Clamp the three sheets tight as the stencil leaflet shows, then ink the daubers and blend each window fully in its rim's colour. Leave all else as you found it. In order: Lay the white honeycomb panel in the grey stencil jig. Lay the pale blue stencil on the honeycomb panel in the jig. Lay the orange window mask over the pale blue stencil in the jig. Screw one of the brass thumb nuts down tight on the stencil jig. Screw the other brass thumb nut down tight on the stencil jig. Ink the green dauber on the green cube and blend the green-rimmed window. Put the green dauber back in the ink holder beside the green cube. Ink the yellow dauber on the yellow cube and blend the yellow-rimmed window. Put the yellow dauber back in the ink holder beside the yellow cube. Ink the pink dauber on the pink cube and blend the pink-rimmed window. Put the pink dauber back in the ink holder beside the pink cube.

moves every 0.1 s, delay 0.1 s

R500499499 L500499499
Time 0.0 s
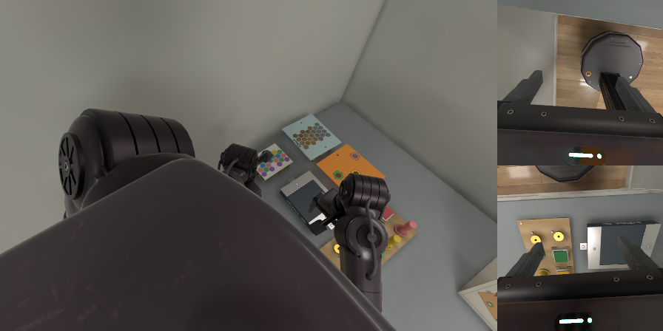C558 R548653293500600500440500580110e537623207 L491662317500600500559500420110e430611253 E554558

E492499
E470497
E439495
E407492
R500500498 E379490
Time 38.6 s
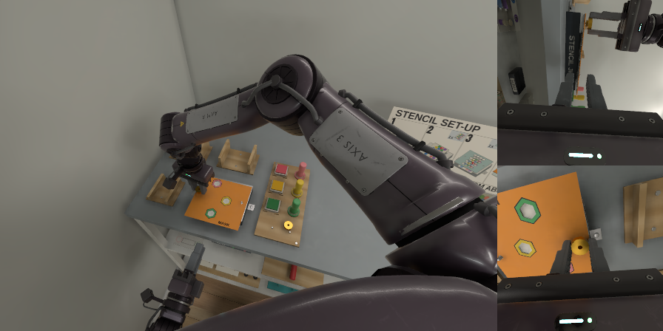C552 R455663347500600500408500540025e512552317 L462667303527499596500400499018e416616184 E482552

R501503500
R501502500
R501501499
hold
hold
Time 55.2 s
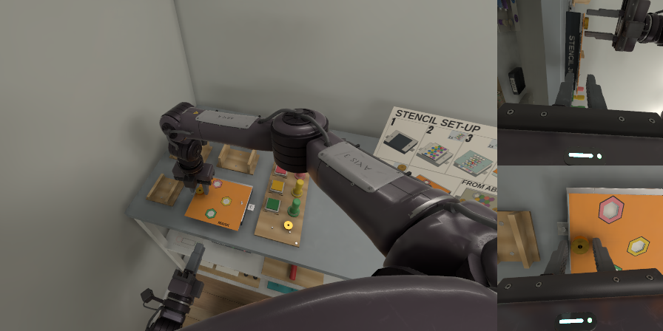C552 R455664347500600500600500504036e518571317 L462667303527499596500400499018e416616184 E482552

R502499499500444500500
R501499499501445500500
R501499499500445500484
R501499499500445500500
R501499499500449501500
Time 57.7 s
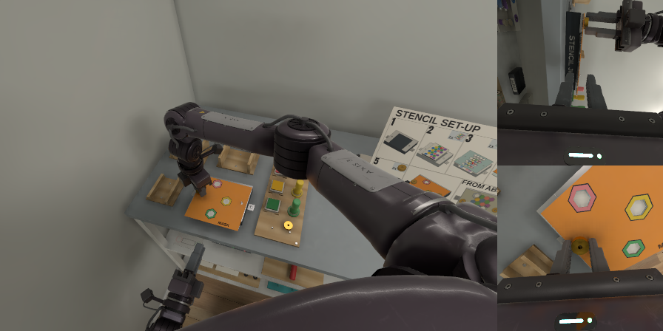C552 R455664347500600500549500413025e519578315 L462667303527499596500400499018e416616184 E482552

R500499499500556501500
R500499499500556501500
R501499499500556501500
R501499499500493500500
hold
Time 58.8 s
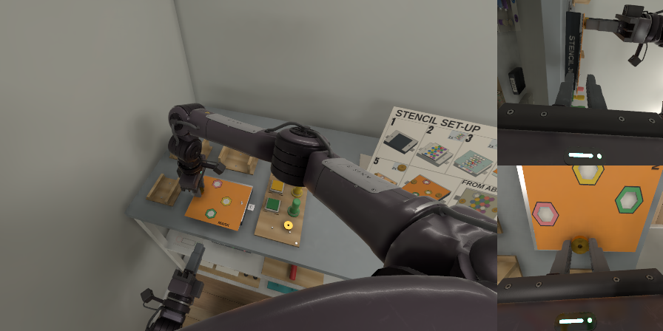C552 R455664347500600500480500402025e519581314 L462667303527499596500400499018e416616184 E482552

R502499499500554500500
R501499499500554500500
R501499499500535500500
R501499499500514501500
hold
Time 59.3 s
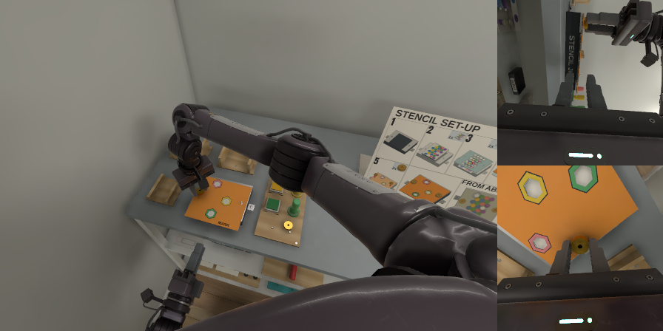C552 R455664347500600500417500444026e519584313 L462667303527499596500400499018e416616184 E482552

hold
R501499499500501500516
hold
hold
hold
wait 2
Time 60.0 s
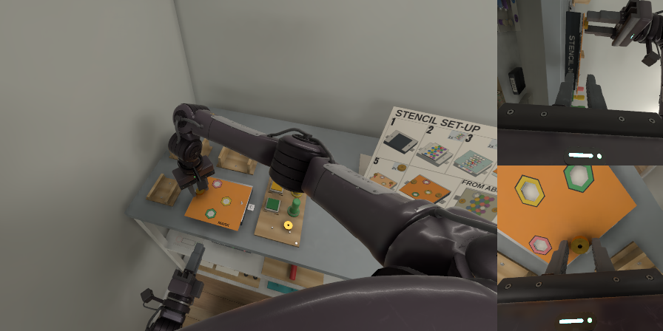C552 R455664347500600500416500445042e519584313 L462667303527499596500400499018e416616184 E482552

hold
hold
R502494499500492500500
R502488499501482500500e502489506
R505482498501470500500e508478513
R512480495500461500500e516474517
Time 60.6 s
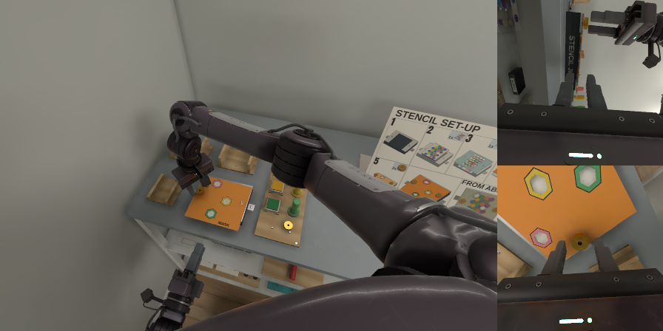C552 R456660347500600501433501426042e521579316 L462667303527499596500400499018e416616184 E482552

R526485490499458500500e531477519
R539493485500458500500e543477519
R547498482500456500500e549472516
R551499480499454500500e549475511
R552500479499453499500e549483505
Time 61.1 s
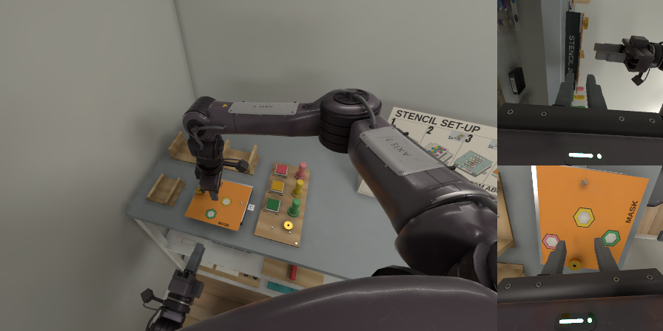C552 R476656340500600501510501401042e544565325 L462667303527499596500400499018e416616184 E482552

R551499479500453499500e548488500
R550498480500452500500e548489496
R550499480499452500500e546488493
R550500480500453500500
R550499481500453500500
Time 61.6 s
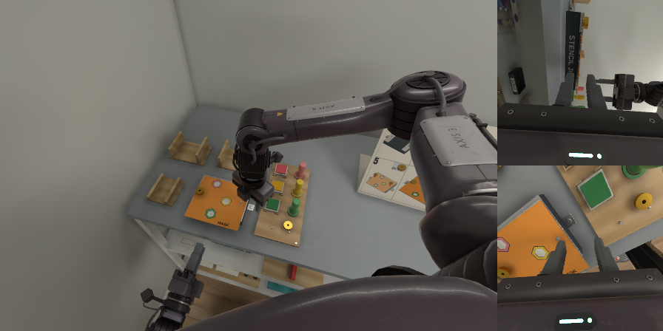C552 R503656329500600501584501446042e571559322 L461667303527499596500400499018e416616184 E482552

R549498481500454499500
R546499482500455499500
R537504485500458500500
R526509489500463500500e519497487
R514510494500472499500
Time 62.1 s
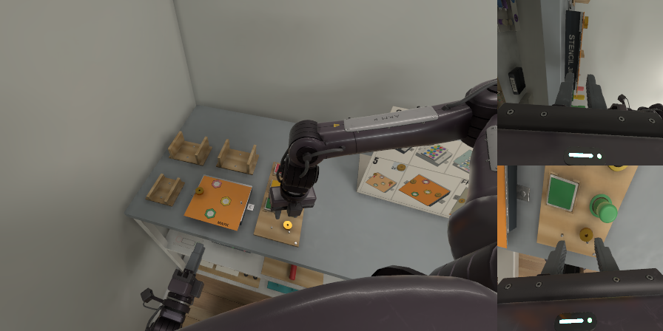C552 R525658321499600500597500523042e590555313 L461666303527499596500400499018e415616184 E482552

R504508498500482499500
R500505499500491500500
hold
hold
hold
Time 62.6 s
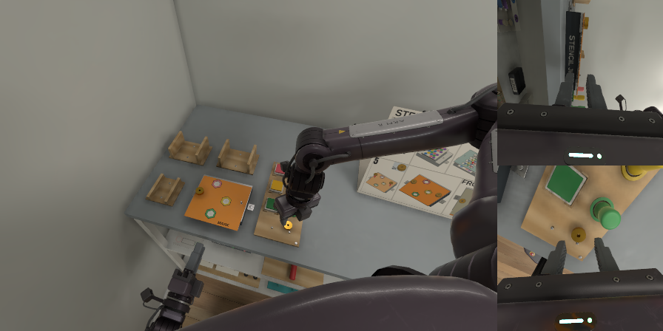C552 R526660320500600500592500540042e591556312 L461666303527499596500400499018e415616184 E482552

hold
R500499499
R499502499
R498507499
R498515498
R498522498
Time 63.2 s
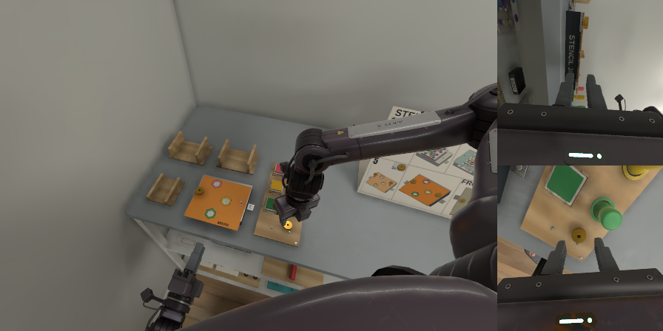C552 R526662321500600500592500539042e590557313 L461666303527499596500400499018e415616184 E482552

R499522499500500500478
R500516499
R500509499
hold
hold
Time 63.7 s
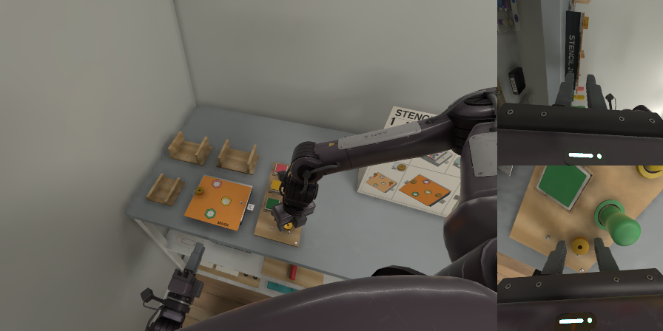C552 R526671320500600500592500539029e587561314 L461666303527499596500400499018e415616184 E482552

hold
hold
R500499499500500500492
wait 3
R499499499
R498499499
hold
hold
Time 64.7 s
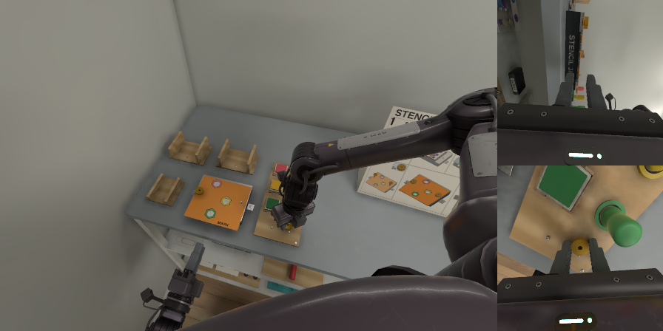C552 R525671320500600500592500539026e587561314 L461666303527499596500400499018e415616184 E482552

hold
R500494499500493500500
R500488499500483500500
R499481499500471500500e501486501
R497476499500460500500e499482502
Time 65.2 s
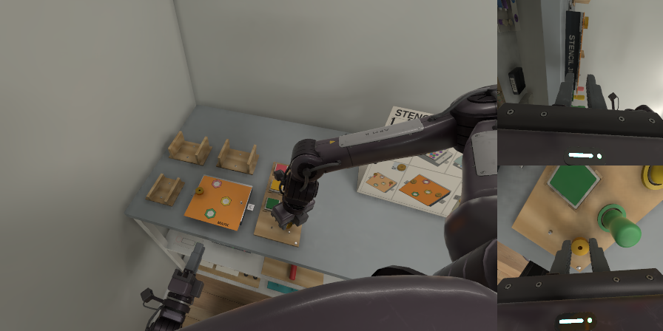C552 R525667320500600500579500561026e588558314 L461667303527499596500400499018e415616184 E482552

R489478504501455500500e491484506
R481484508500454499500
R472491512500453499500
R465496515500453500500
R463498516500453500500
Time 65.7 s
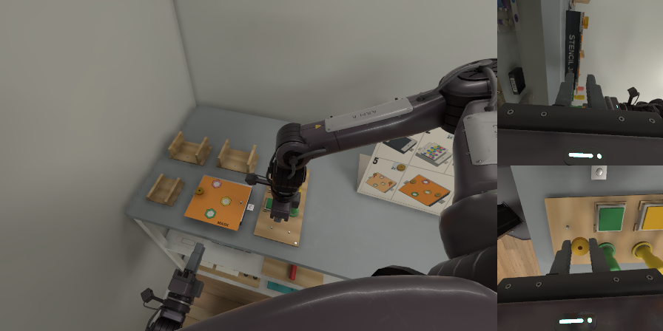C552 R514660326500600500504500600026e576552321 L461667303527499596500400499018e415616184 E482552

R463498516500452500500e457490514
R463498516500452501500
R464498516501454501500
R469500513501458500500
R475503511500465500500
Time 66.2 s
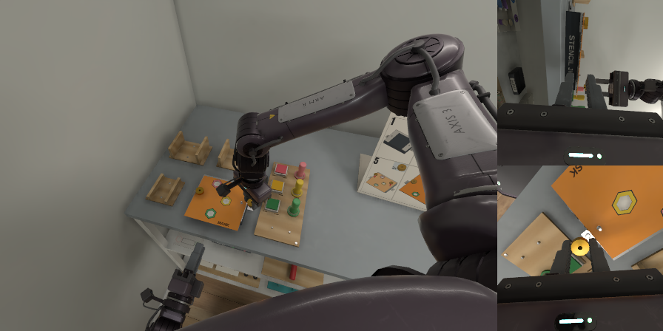C552 R494659335500600500426500567026e555547326 L461666303527499596500400499018e416616184 E482552

R483504507500475500500
R490503504500485500500
R497502501501493500500
hold
R501499499500500501500
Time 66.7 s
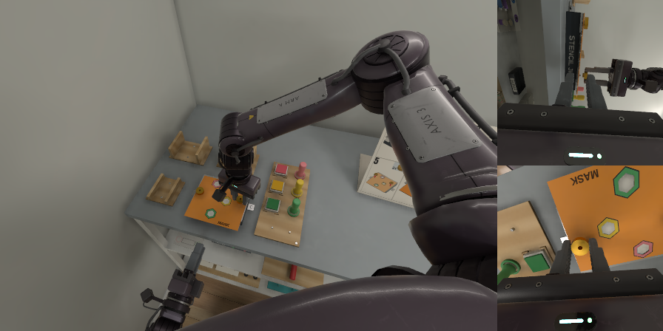C552 R489661337500600501411500545026e548547326 L462666303527499596500400499018e416616184 E482552

hold
R500499500500500500500
hold
hold
R502500499
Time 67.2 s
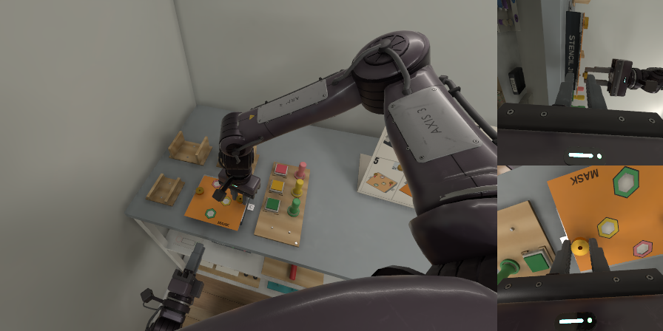C552 R489661337500600500411500545026e548547326 L461666303527499596500400499018e416616184 E482552

hold
R502501499
R501502499
R501503499
R500503499
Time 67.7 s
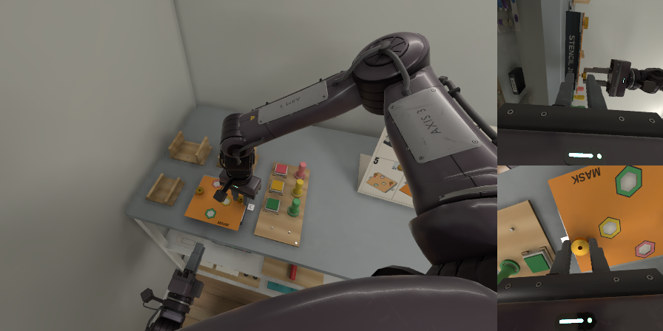C552 R489662337500600500411500546026e548548326 L461666303527499596500400499018e416616184 E482552

R500503499
R501503499
R500503499
R500502499
hold
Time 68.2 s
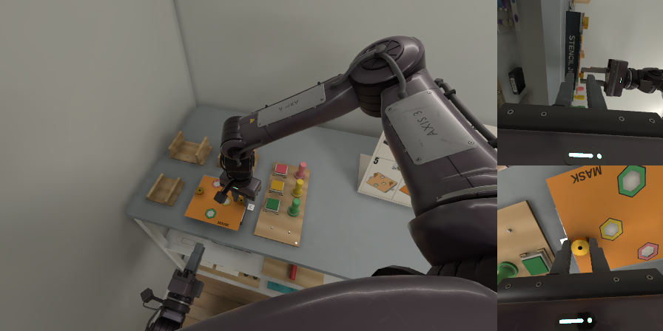C552 R489664337500600500411500546026e547549326 L461666303527499596500400499018e415616184 E482552

hold
R500501499500523500500
R499501499500546500500
R499501499500555500500
R500501499500556501500
R500500499500556501500
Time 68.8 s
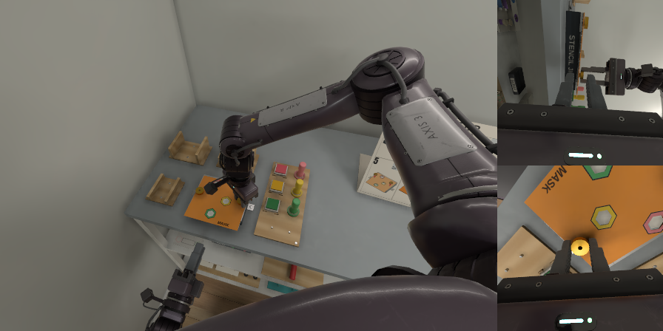C552 R489664337500600500456500590026e551555326 L461666303527499596500400499018e415616184 E482552

R500500499500556500500
R500500500500556500500e503512499
R500500500500556501500
R500500500500556501500
R500500500500556500500
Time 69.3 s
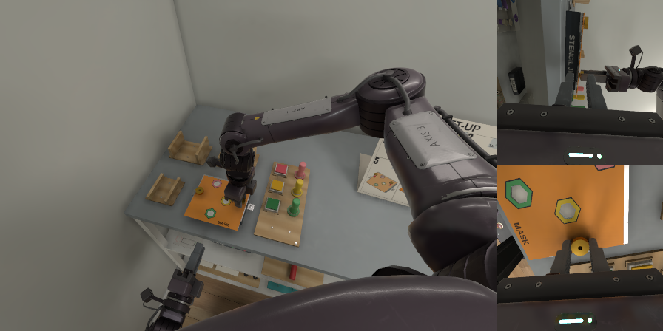C552 R489664338500600500557500582026e555562325 L461666303527499596500400499018e415615184 E482552

R500500500500555500500
R500500499500555500500
R500500499501556500500
R500500499501556500500e503510497
R501500499500555500500e500502499
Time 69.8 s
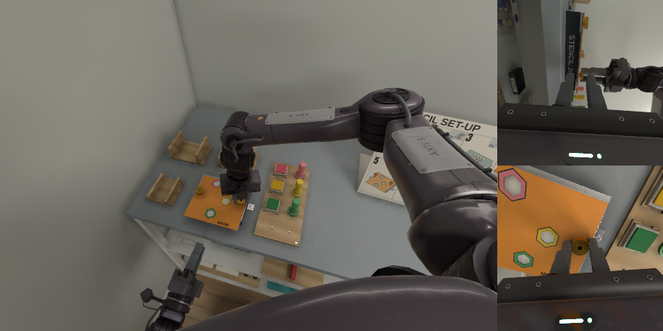C552 R489664338500600500600500492026e557569324 L461666303527499596500400499018e415615184 E482552

R501500499500555501500
R500500499500555500500e500500500
R500500499500555500500e497498501
R500500499500556500500e499500500
R500500499500556500500e499500500
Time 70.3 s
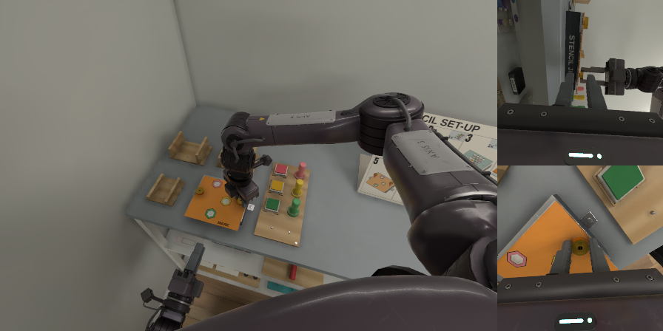C552 R490664338500600500543500410026e557570324 L461667303527499596500400499018e415616184 E482552

R500500499500555500500e500499500
R500500498500555500500e500500500
R500500498500556500500e500500500
R500500498500556500500e500500500
R500500498500555500500e499501500
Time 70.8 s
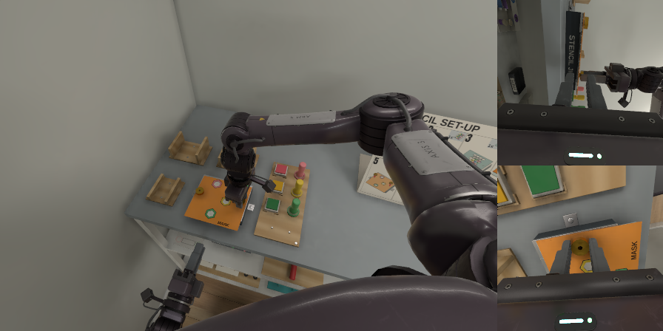C552 R490664337500600500443500418026e557569324 L461667303527499596500400499018e416616184 E482552

R500500499500555500510e499500500
R500500499501555500500
R500500499501548500500
R500500499500510500500e499501500
R500500499500468500500
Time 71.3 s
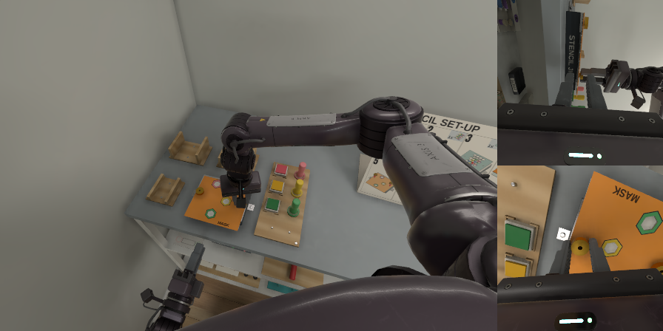C552 R489665337500600500400500494036e557571323 L461667303527499596500400499018e416616184 E482552

R500498499500448500500
R501499499500444500500e496487503
R501499500500444500500
R501499500500445500500
R500499499500445500500e494487503
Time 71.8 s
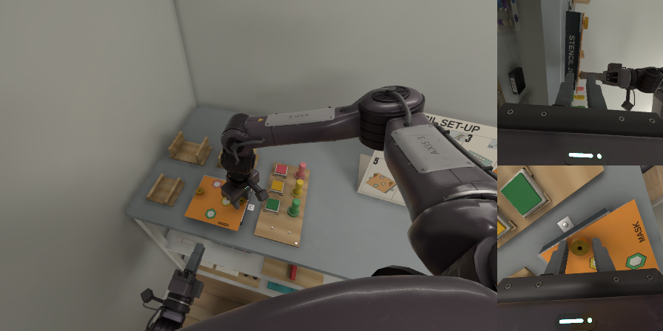C552 R490665337500600500448500415036e556565325 L461667303527499596500400499018e416616184 E482552

R500499500500444500500
R500499500500444500500
R500499499500445500500e492487502
R501500499500445500500
R501499500501445500500
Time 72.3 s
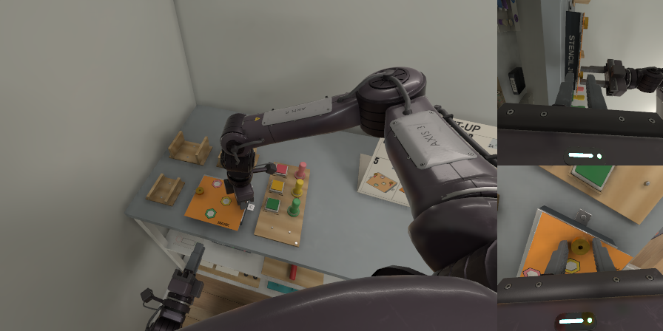C552 R489664338500600500548500412036e552557326 L461666303527499596500400499018e416616184 E482552

R500499499500445500500e489484501
R500499499500445500500
R500499499500445500500
R500500498500445500500
R500499499500445500500e494492500
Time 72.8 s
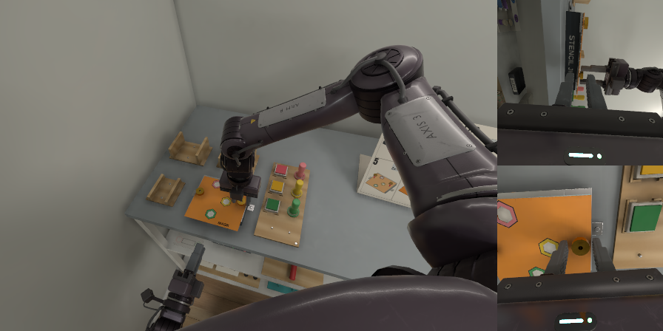C552 R489665337500600500600500497036e547550326 L461667303527499596500400499018e416616184 E482552

R501499499500445500500e498497500
R501499500500444500500e498497500
R501500499500444500500e499500500
R500500499500445500500e500504500
R500499499500445500500e499502500
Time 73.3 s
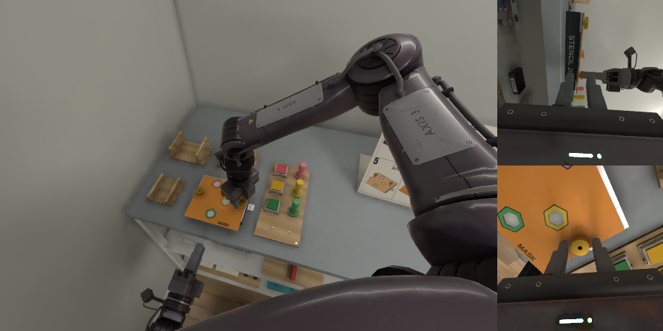C552 R489664337500600500552500586036e547548326 L462666303527499596500400499018e415616184 E482552

R501499499500445500500e499501500
R501499499500445500484e498499500
R501500499500445500500e499501500
R500499499500452501500
R501500499500491500500e504505501
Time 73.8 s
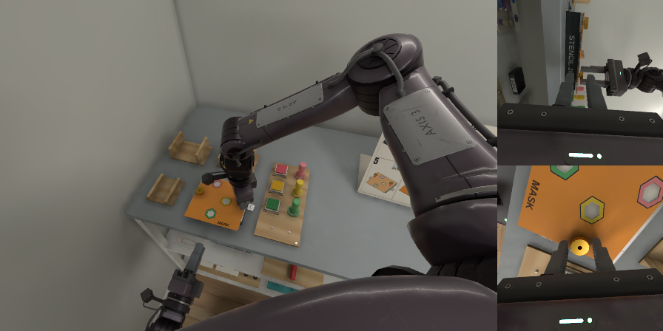C552 R489664337500600500454500589027e547548326 L461666303527499596500400499018e416616184 E482552

R501499500500532500500
R501499499500552500500
R501499499500556500492
R501499499500556500500
R501499499500555500500
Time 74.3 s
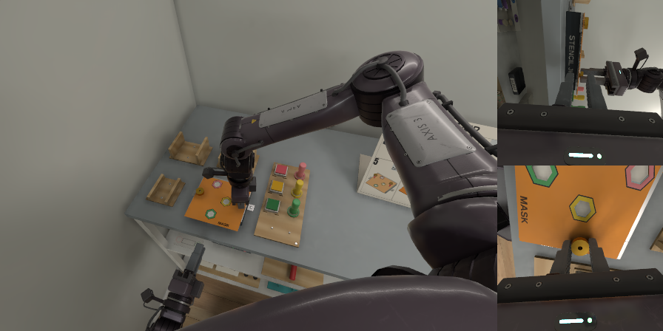C552 R489665337500600500518500598025e552557326 L462667303527499596500400499018e416616184 E482552

R501499499500555500500
R501499499500555500500e504510499
R501499499500555500500
R500499499500556500500e502508499
R500499498500556500500
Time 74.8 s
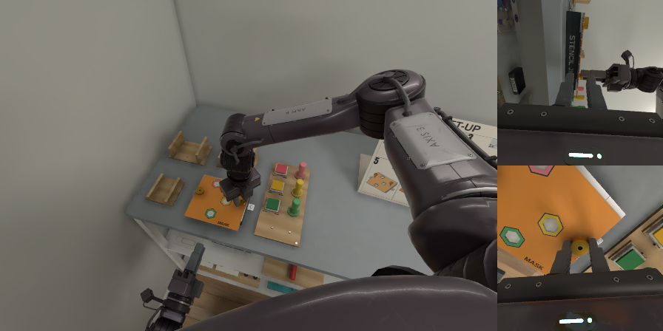C552 R490664337500600500594500534025e554562325 L462666303527499596500400499018e416615183 E482552

R500499498500555500500
R500499498500555500500
R500499498500555500500
R500499498500555500500
R500498499500555500500e501507498
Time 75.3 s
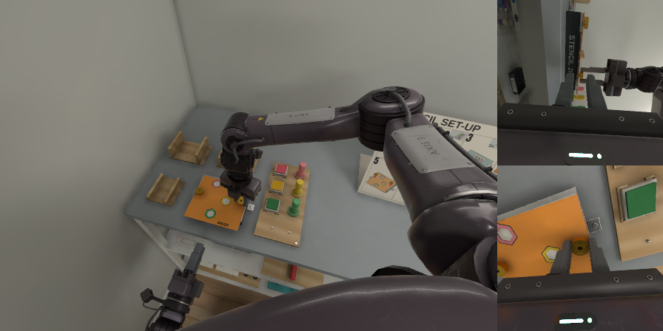C552 R490664337500600500576500435025e557569323 L461666303527499596500400499018e415615183 E482552

R500498499500556500500e498500500
R499498499500556500500e497497501
R499498499501555500500
R499498499501555500500e499500500
R499498499500556501500e500499500
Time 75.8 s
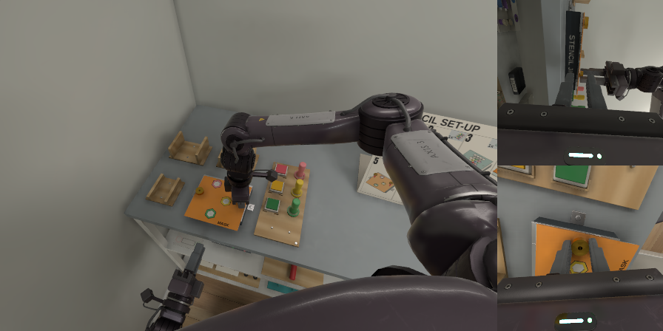C552 R490665337501600500482500402025e556570323 L461666303527499596500400499018e415616184 E482552

R499498499500556501500e499497501
R499498500501555501500
R500498500500555500510e501507498
R500498500500556500500
R500498500501552500500
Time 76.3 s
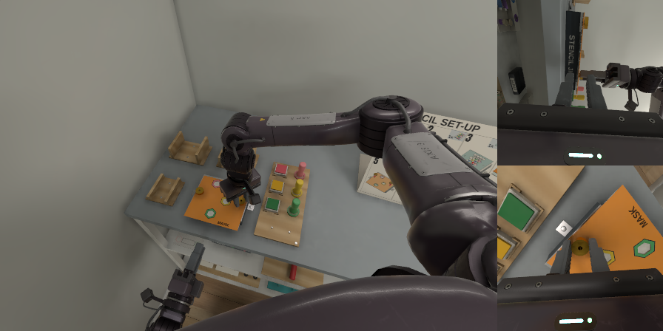C552 R489665337500600499406500467025e557573323 L461667303527499596500400499018e416616184 E482552

R500498500501532501500
R501500498500511500500
hold
R500500499500500500500
hold
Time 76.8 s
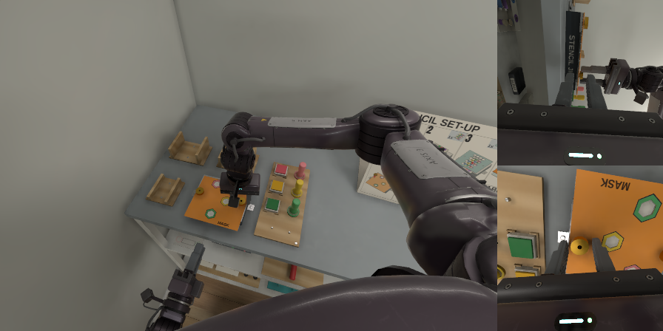C552 R489665337500600500400500505035e558575322 L461667303527499596500400499018e416616184 E482552

hold
R501499499
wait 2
R500499499500477500500e497492503
R500499499500453500500
R500499499500445500500
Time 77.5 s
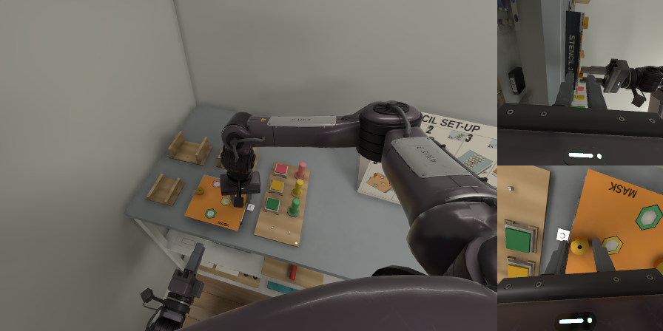C552 R489664338500600500404500471035e557572323 L461666303527499596500400499018e416616184 E482552

R501500498500445500500
R501499499500445500500e497488503
R501499499500444500500
R500499499501444500500e495487503
R500499499500445500500
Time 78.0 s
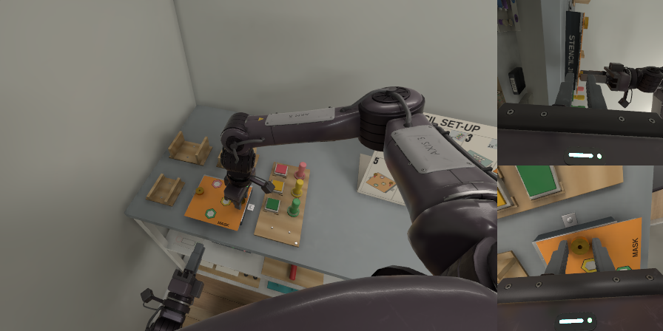C552 R489664337500600500477500403035e556566325 L461667303527499596500400499018e416616184 E482552

R500499499500445500500e492486503
R501500499500445500500
R501499499500445500500
R501499499500445500500
R500499499501444500500e491486502
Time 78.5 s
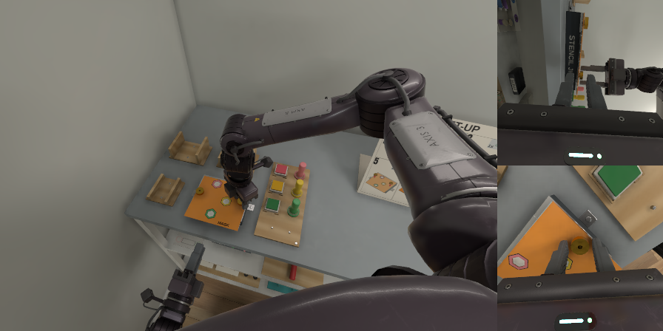C552 R489665337500600500572500431035e553559326 L461667303527499596500400499018e416616184 E482552

R500499500501444500500
R500499499500445500500e490485502
R501499499500445500500
R501499499500445500500
R501499499500445500500
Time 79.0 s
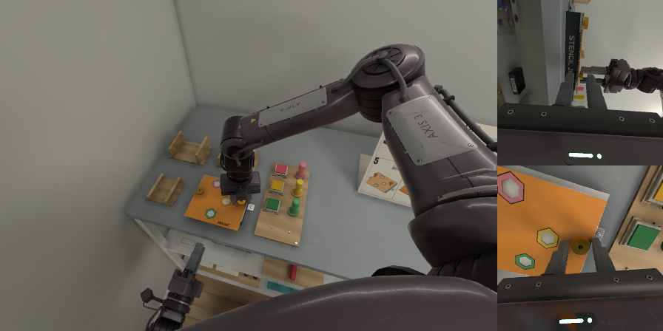C552 R490664337500600500596500529035e548550326 L461666303527499596500400499018e416616184 E482552

R500499499500445500500e495493500
R500499499500445500500e498500500
R501500499500445500500e498499500
R501500500500445500500e498500500
R501499499500445500500e500503500
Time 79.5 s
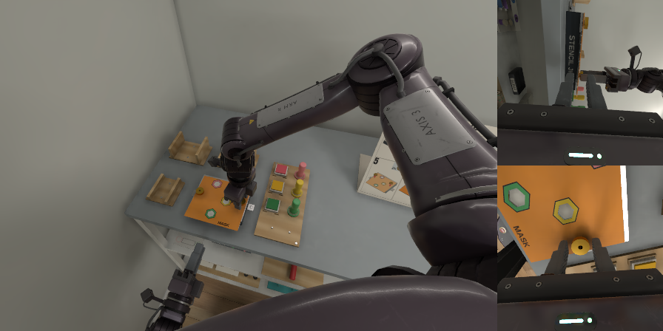C552 R489664337500600500523500597035e547548326 L461667303527499596500400499018e416616184 E482552

R500499499500444500500e499502500
R501500499500444500500e498499500
R501500499500445500485e499502500
R500499499500445500500
R500499499500453500500
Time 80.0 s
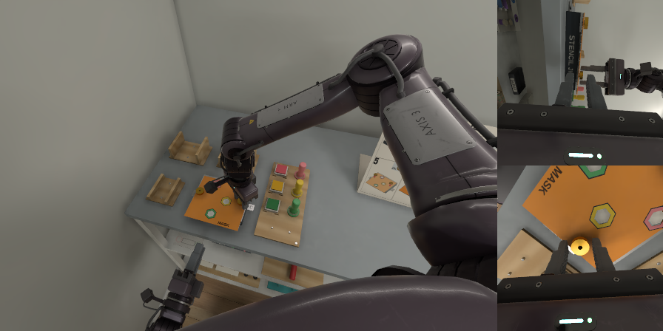C552 R489665337500600500428500569035e546548326 L461667303527499596500400499018e416616184 E482552

R500499499500491500500
R501499499500532500500
R500500500500552501500
R501500500500556501500
R501500500500555500492
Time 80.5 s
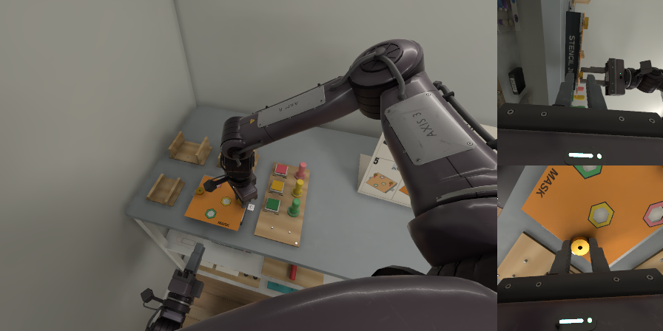C552 R489664337500600500467500594026e549552326 L461667303527499596500400499018e416616184 E482552

R501499499500555500500
R501499499500556500500
R501499499500556500500
R501499499500556500500
R501499499500555500500
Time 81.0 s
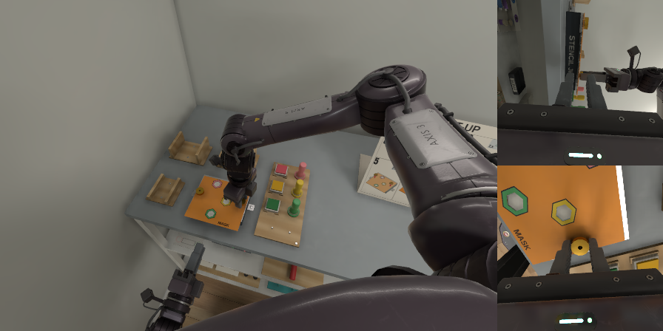C552 R489664337500600500565500576026e554561325 L462667303527499596500400499018e416616184 E482552

R500499499500555500500
R500499499500555500500
R500499498500555500500e502510498
R500499498500555500500
R500499498500556500500
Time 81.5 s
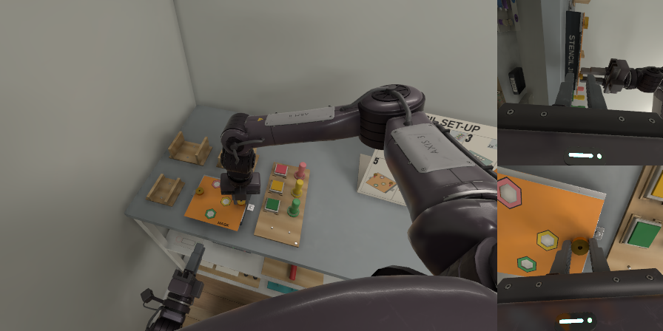C552 R489665337500600500598500482026e556567324 L461667303527499596500400499018e416616184 E482552

R500499498500556500500
R500499498500555500500e499501500
R500499499500555500500
R500499499500556500500e497498501
R499499499500556500500
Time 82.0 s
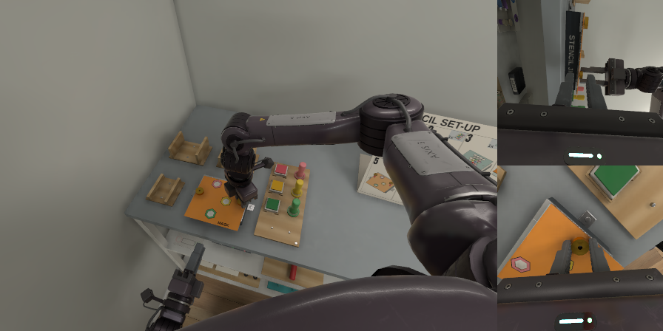C552 R490664337500600500533500406026e557570324 L461666303527499596500400499018e415616184 E482552

R499499499500555501500e498497501
R499499499500555501500
R499499499500556500500e498501500
R499499499500556500500e499500500
R499499499500555501500e500500500
